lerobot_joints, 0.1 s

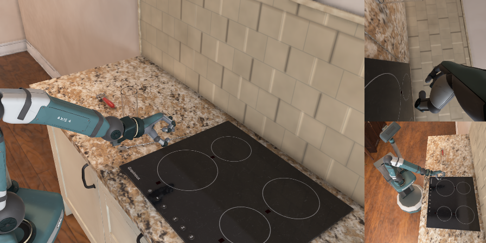R joints -42 -1 127 -19 -42, 477 361 116, 74 12 -66, 20 90 38, 15, tips 17 26 107, 17 68 108, 6 44 74. Torso joints 491. Camera 642 -645 879, -11 82 -57, 99 15 3
{"j1.pos": -42.1, "j2.pos": -1.3, "j3.pos": 127.2, "j4.pos": -18.7, "j5.pos": -42.4, "grip.pos": 16, "thumb_x.pos": 17.1, "thumb_y.pos": 25.7, "thumb_z.pos": 106.8, "index_x.pos": 17.1, "index_y.pos": 68.2, "index_z.pos": 107.8, "middle_x.pos": 6.2, "middle_y.pos": 43.5, "middle_z.pos": 74.2, "t1.pos": 490.6}

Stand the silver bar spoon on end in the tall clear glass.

{"j1.pos": -46.2, "j2.pos": 2.5, "j3.pos": 121.5, "j4.pos": -9.8, "j5.pos": -46.1, "grip.pos": 16, "thumb_x.pos": 17.2, "thumb_y.pos": 24.7, "thumb_z.pos": 106.4, "index_x.pos": 17.3, "index_y.pos": 67.6, "index_z.pos": 107.6, "middle_x.pos": 6.1, "middle_y.pos": 43.6, "middle_z.pos": 73.8, "t1.pos": 490.6}
